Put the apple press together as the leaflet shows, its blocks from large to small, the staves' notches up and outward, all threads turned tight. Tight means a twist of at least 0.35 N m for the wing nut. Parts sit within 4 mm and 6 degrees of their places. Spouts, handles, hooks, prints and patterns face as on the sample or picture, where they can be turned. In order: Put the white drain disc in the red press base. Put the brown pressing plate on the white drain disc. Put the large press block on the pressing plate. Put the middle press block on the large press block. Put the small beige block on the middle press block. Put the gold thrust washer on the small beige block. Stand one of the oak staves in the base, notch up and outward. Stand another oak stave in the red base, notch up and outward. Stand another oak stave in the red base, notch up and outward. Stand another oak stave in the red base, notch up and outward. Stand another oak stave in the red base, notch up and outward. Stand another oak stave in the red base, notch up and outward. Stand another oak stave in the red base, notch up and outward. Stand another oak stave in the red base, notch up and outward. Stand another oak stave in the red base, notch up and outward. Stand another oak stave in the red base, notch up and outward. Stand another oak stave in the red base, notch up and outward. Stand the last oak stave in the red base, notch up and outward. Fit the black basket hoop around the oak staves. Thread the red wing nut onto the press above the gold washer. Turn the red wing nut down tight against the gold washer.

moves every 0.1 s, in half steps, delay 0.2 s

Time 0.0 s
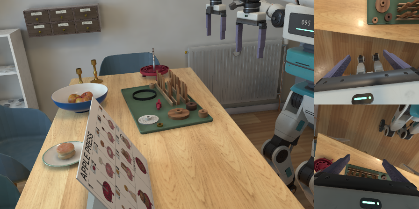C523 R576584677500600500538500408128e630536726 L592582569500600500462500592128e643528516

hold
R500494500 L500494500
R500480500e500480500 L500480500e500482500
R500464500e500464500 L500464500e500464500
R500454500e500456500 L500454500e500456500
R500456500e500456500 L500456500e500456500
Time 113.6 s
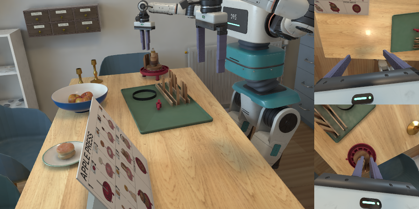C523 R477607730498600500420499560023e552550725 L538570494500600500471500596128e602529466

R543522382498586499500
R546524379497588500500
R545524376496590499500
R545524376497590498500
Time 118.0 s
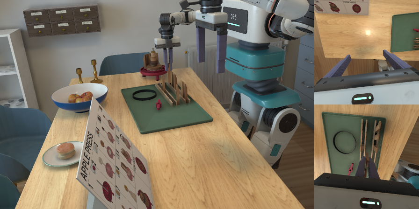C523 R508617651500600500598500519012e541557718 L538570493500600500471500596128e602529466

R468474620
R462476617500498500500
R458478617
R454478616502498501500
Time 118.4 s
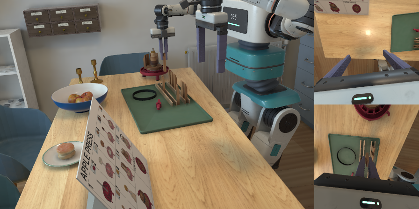C523 R502609677500600499598500519012e558548727 L538570494500600500470500596128e603529466

R449476615
R444476611504498501500
R440480608
R432486607502498501500
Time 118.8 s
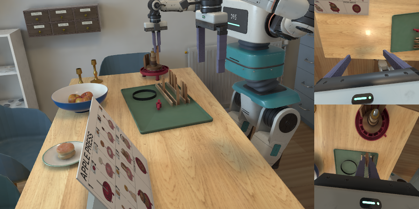C523 R492604703500600498598500521012e562545729 L538570494500600500470500596128e603529466

R432496604502498501500
R437528591e436522471
R445558571504498501500e446514471
R464582540e471514482
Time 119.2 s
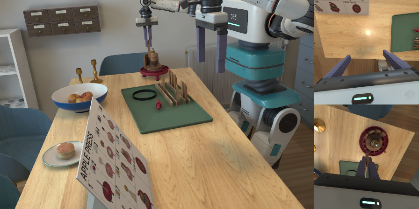C523 R479601726500600498598500522012e552550725 L538570494500600500470500596128e603529466

R485590513e496522495
R497572500e506516502
R500544497
R498520499
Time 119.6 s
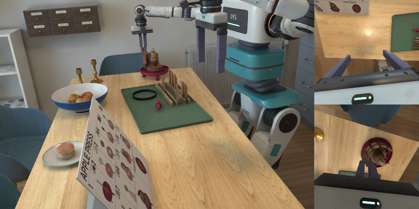C523 R472617736500600499597500523012e545554721 L538570494500600500470500596128e603529466

hold
R500502500
hold
hold
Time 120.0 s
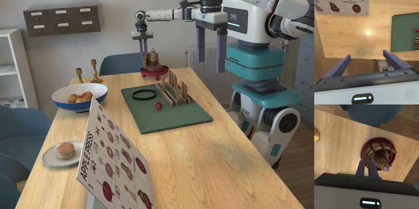C523 R472623736500600500597500523012e545555721 L538570494500600500470500596128e602529466

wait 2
R498498506
R497498510
hold
R499500502
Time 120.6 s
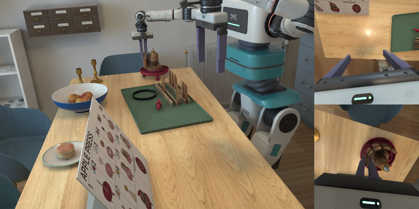C523 R472623737500600500597500523012e545555721 L538570494500600500471500596128e602529466

R500500500
hold
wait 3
R499506502498498499500
R499512502
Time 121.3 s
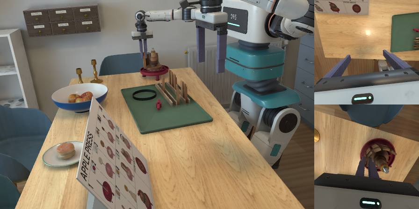C523 R471623738500600500597500523012e545555721 L538570494500600500471500596128e602529466

R500518500
R500520500
R500526500
R499532502
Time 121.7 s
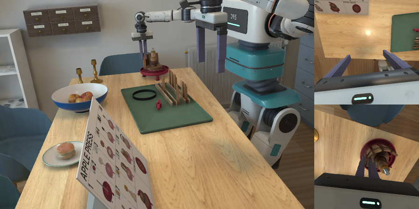C523 R471624738500600499597500524012e544556720 L538570494500600500471500596128e602529466

R499534502
hold
hold
R499522502
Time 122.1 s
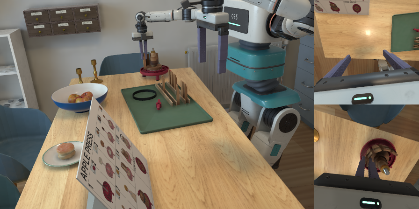C523 R471624738499600499597501523012e544556720 L538570493500600500471499596128e603529466

R499510502
R499498502
R500488500
R500484500
hold
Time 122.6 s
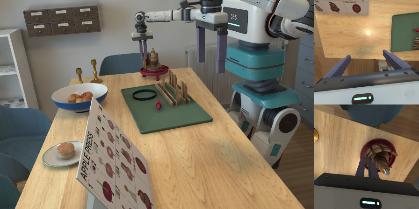C523 R471624738501600499597500524012e544556720 L538570494500600500470500596128e602529466

hold
hold
hold
hold
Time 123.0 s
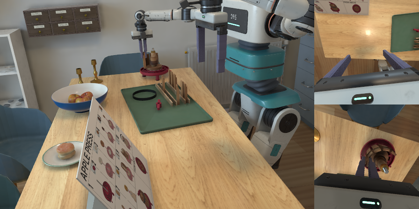C523 R471622738500600499597500524012e544555720 L538570494500600500471500596128e602529466

hold
R501504498
R501510498500502500500
R502514501
R500514500
R500516500502500501500
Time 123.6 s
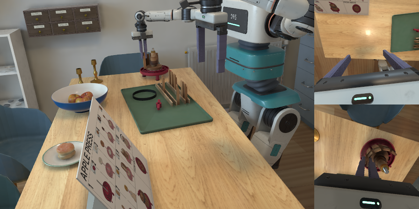C523 R471623738501600499597500523012e544556720 L538570494500600500471500596128e602529466

R500522500
R500528500
R499534502
hold
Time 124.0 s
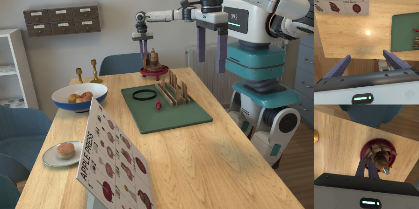C523 R472624738499600500597501522012e545556721 L538570493500600500470500596128e602529466

hold
hold
R499522502
R499510502
R499498502
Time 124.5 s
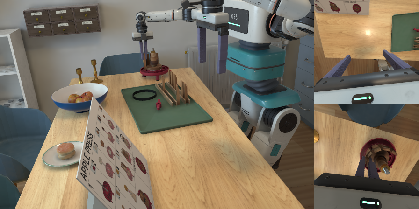C523 R472624738499600500597501522012e545556720 L538570493500600500470500596128e603529466

R500488500
R500486500
hold
hold
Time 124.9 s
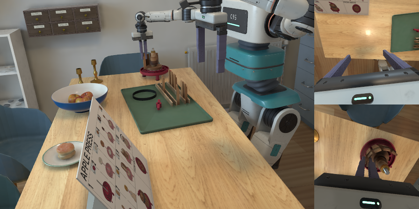C523 R471623738500600499597500523012e545556721 L538570494500600500471500596128e602529466

hold
hold
hold
hold
R500504500
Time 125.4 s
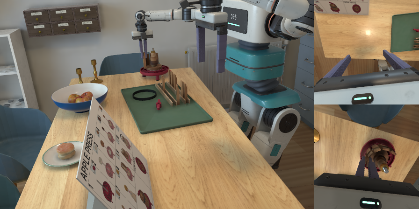C523 R471622738500600499597500523012e545555721 L538570494500600500471500596128e602529466

R500508500
R500512500
R500516500
R500516500
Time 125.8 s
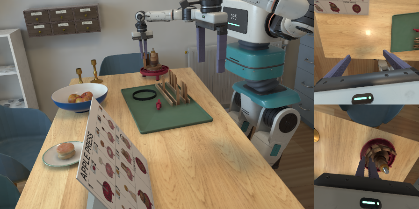C523 R471623738500600499597500523012e545555721 L538570494500600500471500596128e602529466

R500520500
R499528502
R499532502
R499534502
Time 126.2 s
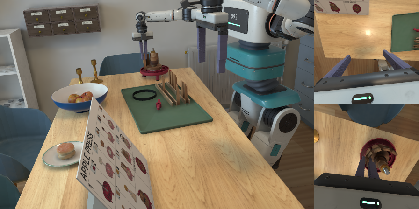C523 R472624738499600500597501522012e545556721 L538570493500600500471500596128e602529466

hold
hold
R499522502
R499510502
R499496502
